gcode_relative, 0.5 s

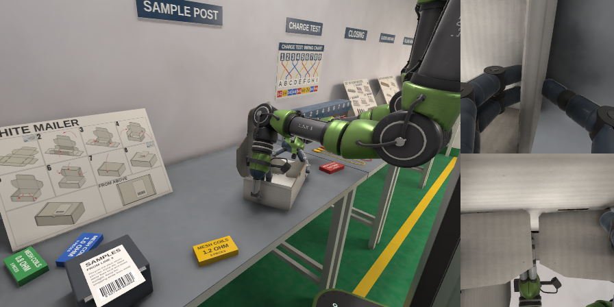R 414 -131 34, -4 85 -53, -100 -7 -4, 126, tips 0 -84 139, 12 67 149, -12 78 145. L 436 98 32, 1 -17 -98, -1 98 -18, 12, tips 0 11 141, 12 -18 145, -12 -18 145. Base. Camera 223 740 432, 41 -83 -37, -89 -45 0

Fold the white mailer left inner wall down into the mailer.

T1 G91 G1 X0.0 Y0.0 Z0.0 A0.0 B0.0 C0.0 S124.9
T2 G91 G1 X-0.3 Y-1.0 Z-3.6 A1.7 B0.3 C-0.1 S0.0
T2 M100 (thumb) 0.0 -2.2 -0.8
T2 M100 (index) 0.0 2.8 -0.8
T2 M100 (middle) 0.0 1.1 -0.5
